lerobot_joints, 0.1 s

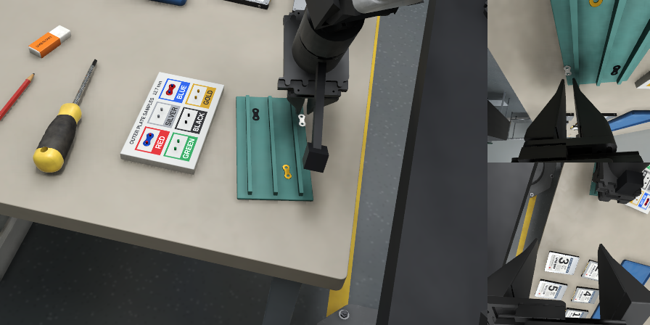R joints 17 -20 115 76 80 87, 244 -170 217, 11 21 -97, 93 32 17, 75. L joints 52 24 114 14 79 -17, 300 -38 27, 14 -48 -86, 95 30 -1, 10. Camera 255 495 548, 14 -62 -77, -95 -29 6
{"right_j1.pos": 16.5, "right_j2.pos": -20.4, "right_j3.pos": 114.8, "right_j4.pos": 76.1, "right_j5.pos": 80.4, "right_j6.pos": 87.4, "right_grip.pos": 100, "left_j1.pos": 52.1, "left_j2.pos": 23.6, "left_j3.pos": 114.1, "left_j4.pos": 14.0, "left_j5.pos": 79.4, "left_j6.pos": -17.5, "left_grip.pos": 13}

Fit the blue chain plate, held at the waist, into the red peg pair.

{"right_j1.pos": 16.5, "right_j2.pos": -20.4, "right_j3.pos": 114.8, "right_j4.pos": 76.1, "right_j5.pos": 80.4, "right_j6.pos": 87.4, "right_grip.pos": 100, "left_j1.pos": 52.1, "left_j2.pos": 23.6, "left_j3.pos": 114.5, "left_j4.pos": 13.7, "left_j5.pos": 79.4, "left_j6.pos": -17.5, "left_grip.pos": 13}
